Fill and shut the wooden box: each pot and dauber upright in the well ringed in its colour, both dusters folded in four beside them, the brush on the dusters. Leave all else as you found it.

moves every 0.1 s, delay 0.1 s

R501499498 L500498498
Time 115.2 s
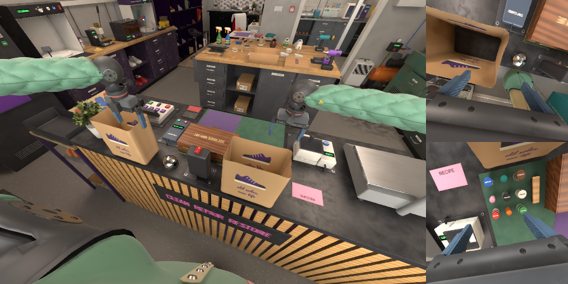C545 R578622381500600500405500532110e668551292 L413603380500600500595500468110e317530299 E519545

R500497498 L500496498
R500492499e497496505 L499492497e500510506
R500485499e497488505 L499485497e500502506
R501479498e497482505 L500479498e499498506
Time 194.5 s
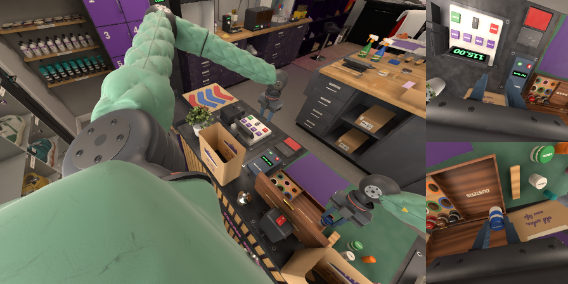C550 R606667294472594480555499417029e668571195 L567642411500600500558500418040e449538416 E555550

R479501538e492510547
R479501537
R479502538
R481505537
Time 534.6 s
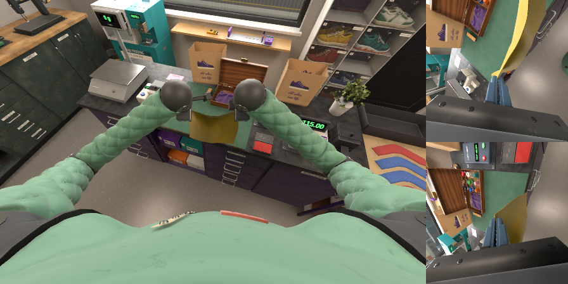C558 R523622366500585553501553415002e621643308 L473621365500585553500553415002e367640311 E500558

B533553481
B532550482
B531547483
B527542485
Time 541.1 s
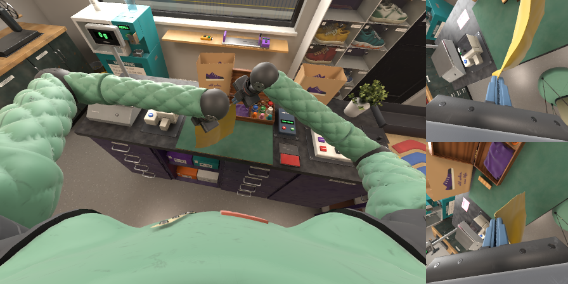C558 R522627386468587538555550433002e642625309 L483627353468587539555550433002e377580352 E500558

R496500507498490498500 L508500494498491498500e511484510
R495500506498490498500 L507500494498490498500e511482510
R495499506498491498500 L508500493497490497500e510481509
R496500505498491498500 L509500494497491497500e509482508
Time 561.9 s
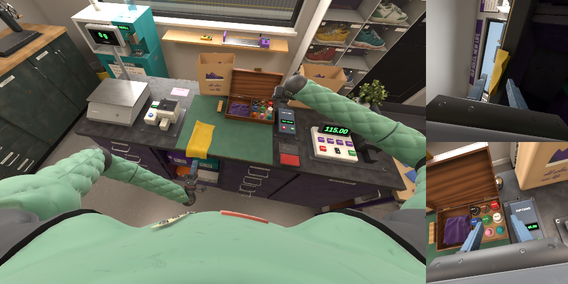C558 R590653419511582556598500481059e668605292 L472705348518450585510586549043e378641315 E500558

L501499505e499502498
L500499505e499502498
L500497505e499501498
L500497504e499500498
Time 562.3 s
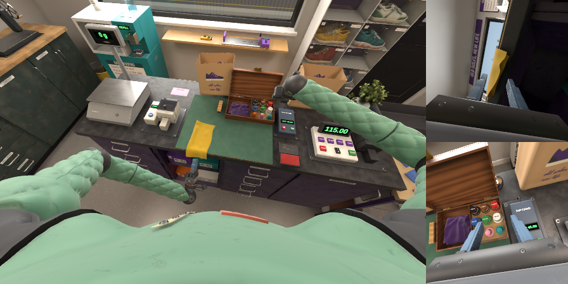C558 R590653419511582556598500481059e668605292 L473705350518450585510586549043e377641314 E500558

L500497503e499501498
L500496503e498501498
L500495503e497501497
L499495502e496500496
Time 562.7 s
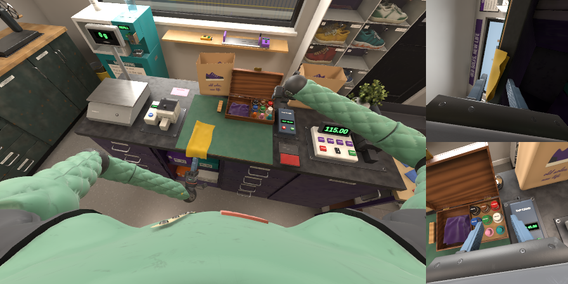C558 R590653419511582556598500481059e668605292 L473704352518450585511586549043e376641313 E500558

L499494500e495501495
L499493498e495501494
L499493497e494501493
L499493498e494501493
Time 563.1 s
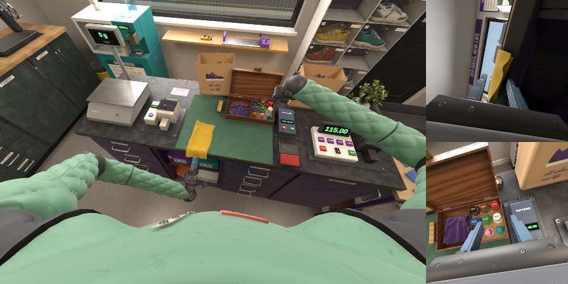C558 R590653419511582556598500481059e668605292 L473702352518450585511587549043e373642310 E500558

L499494497e495502493
L499494496e495502492
L499495495e495503492
L498495495e495503492
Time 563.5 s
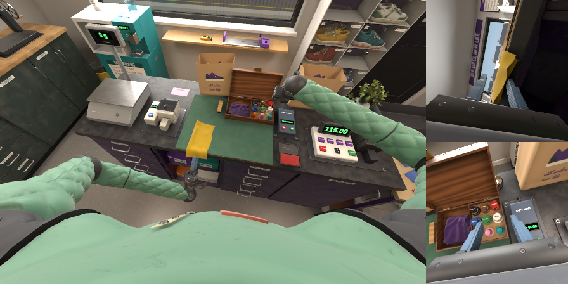C558 R590653419511582556598500481059e668605293 L473700351518450585510587549043e370642306 E500558

L498495495e495503491
L498495495e495503491
L498495495e496503491
L499495495e496503491
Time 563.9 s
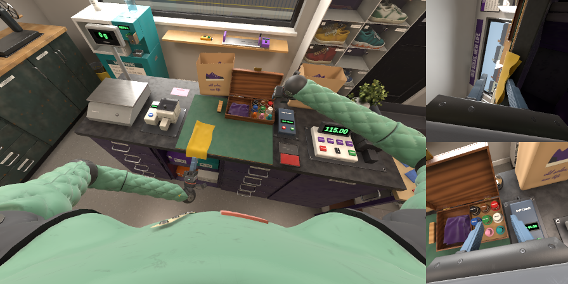C558 R590653419511582556598500481059e668605293 L472698349518450585510587549043e367644301 E500558

L499495495e496503491
Le497502494
hold
hold
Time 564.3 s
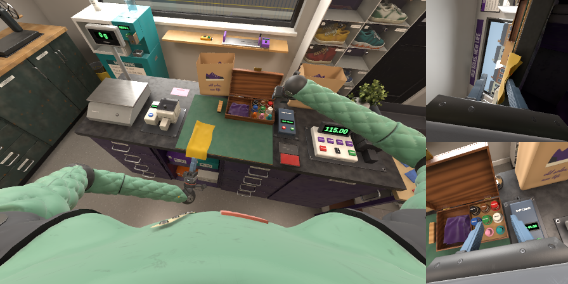C558 R590653419511582556598500481059e668605293 L472697348518450585510587549043e365644298 E500558

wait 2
L499498499500500500494
L500498500
L500499501500500500487
L500500501
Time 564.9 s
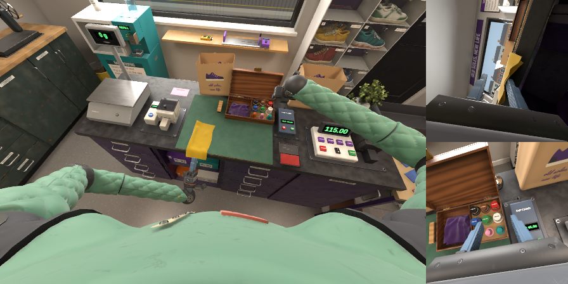C558 R590653419511582556598500481059e668605293 L473697349518450585510587549043e365644298 E500558

L500500502500500500480
L500500503
L500500503500500500484
L500501503
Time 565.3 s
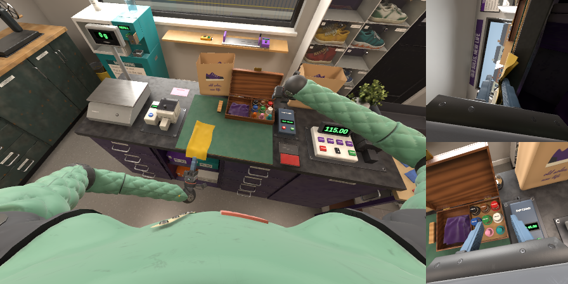C558 R590653419511582556598500481059e668605293 L473697350518450585510587549016e366645299 E500558

L500500503
L499499503
L499499503500500500497
L500499502
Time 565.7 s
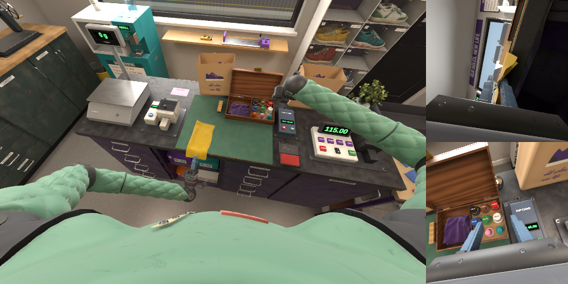C558 R590653419511582556598500481059e668605293 L473698352518450585510587549013e366645299 E500558

L500498501500500500495
L499499501
L499501501500500500495
L500502501
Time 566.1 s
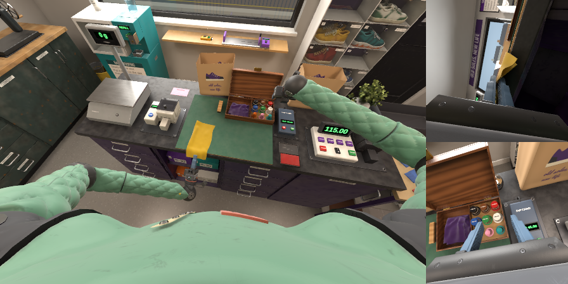C558 R590653419511582556598500481059e668605293 L473698353518450585510587549003e367645299 E500558

L500502501
hold
hold
hold
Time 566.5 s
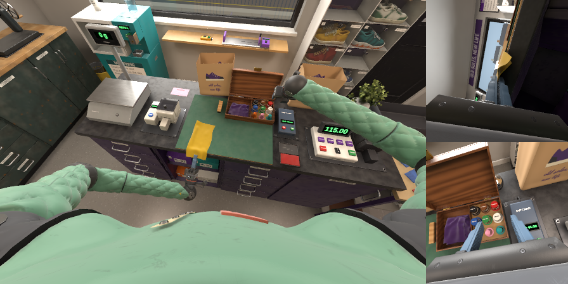C558 R590653419511582556598500481059e668605293 L473699353518450585510587549003e367645299 E500558

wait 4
L499495499497500500500
L499490498493500501500
L499486498490500502500
L498484499488500502500e483485503
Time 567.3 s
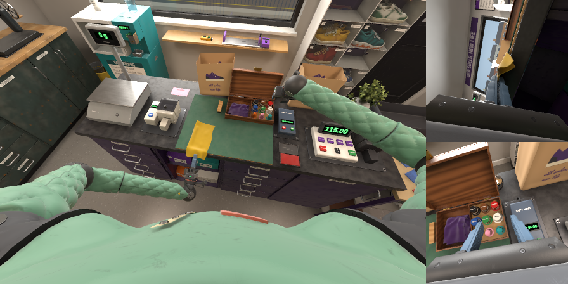C558 R590653419511582556598500481059e668605293 L473696353519459589509591540003e363642299 E500558

L499482501487500502500
L500482503487500503500
R499498499 L501483504487500503500
L501483506487501503500
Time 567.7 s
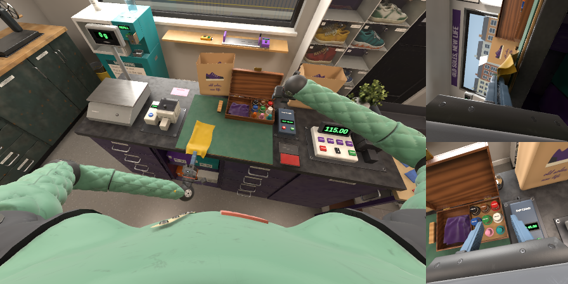C558 R590653419511582556598500481059e668605293 L474688355520478595505598521003e355635299 E500558

L500483507487501503500
L501484506487500503500e490483508
L501483508487500503500e492483510
L501484511487500502500e492483510
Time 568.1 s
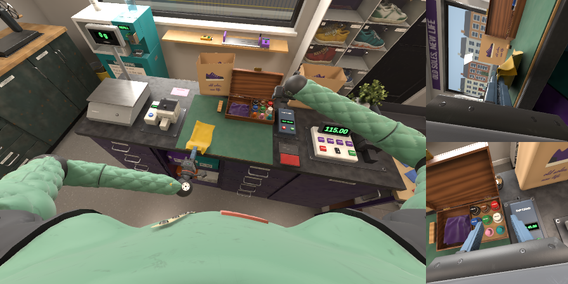C558 R590653419511582556598500481059e668605293 L475682358521498598500600502003e350628301 E500558

L502484512486500502500
L502484513487500503500
L501484513487500503500
L502483514487500503500
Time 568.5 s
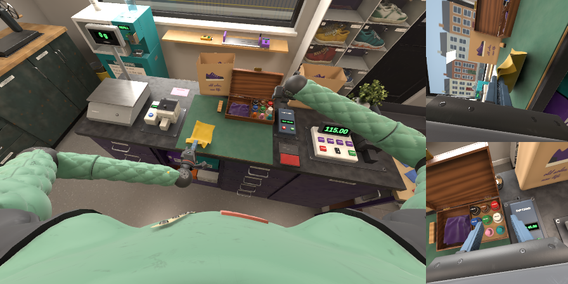C558 R590653419511582556598500481059e668605292 L476675364520519596496598481003e347621305 E500558

L503483514487500503500
L503483515487500503500e500479520
L502482516486500503500e501477522
L503482517486500503500e502477522
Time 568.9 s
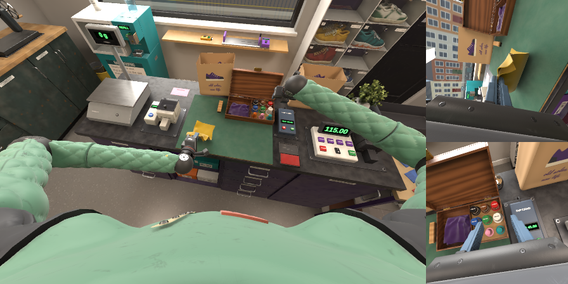C558 R590653419511582556598500481059e668605292 L477668371519539590492592462003e346613312 E500558

L503481517487500503500e504478522
L503480517487500502500e505477522
L504479517488500502500e506476522
L504477519488500503500
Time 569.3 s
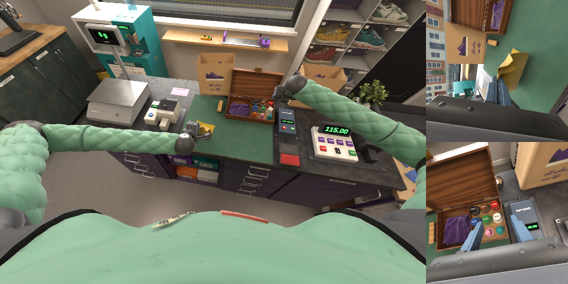C558 R590653418511582556598500481059e668605292 L479660379517556581489583445003e347603321 E500558

L503478520488500503500
L504477521488500502500
L504476520488500502500
L503476519489500502500
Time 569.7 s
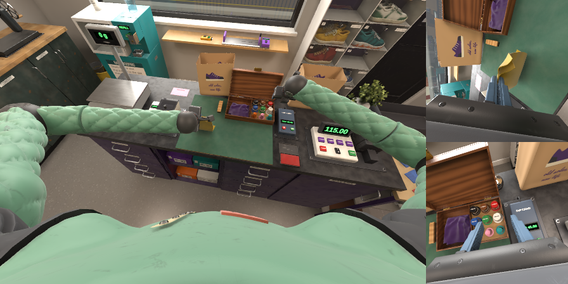C558 R590653418511582556598500481059e668605292 L481650389515570569486571431003e350592329 E500558

L501485510
L500494502498500501500
hold
L499499499
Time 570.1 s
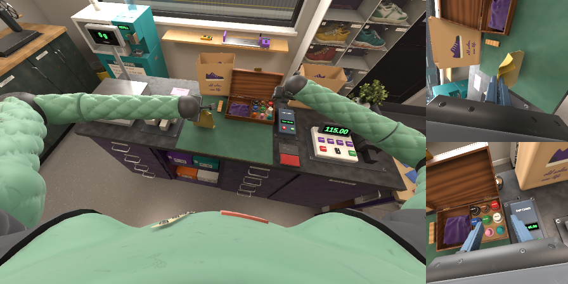C558 R590653418511582556598500481059e668605292 L482647391514575565485567427003e351589332 E500558

hold
L499499499
hold
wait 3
L501488507496500500500e506488510
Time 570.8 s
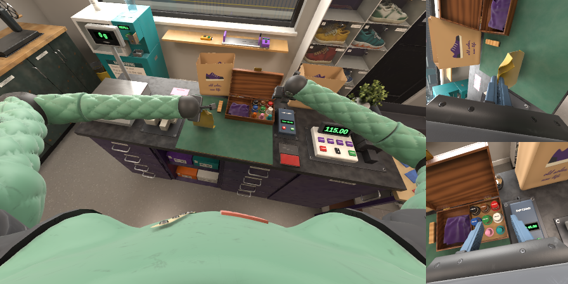C558 R590653418511582556598500481059e668605292 L482647391514574565485567427003e351589332 E500558

L503477516492500501500
L505472519491500502500
L506474518491500502500
L510477515493500502500
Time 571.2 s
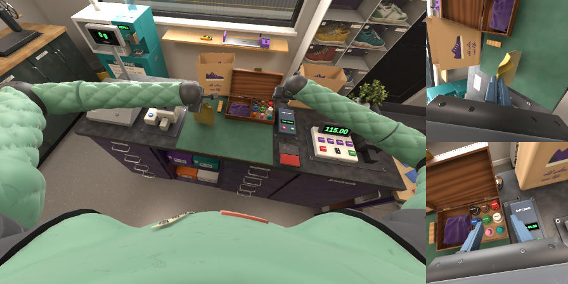C558 R590653418511582556598500481059e668605292 L484638398512581557484558420003e355579339 E500558

L515479513495499501500
L523482510496499501500
L529486508497500501500
L532491506498500500500e533499521
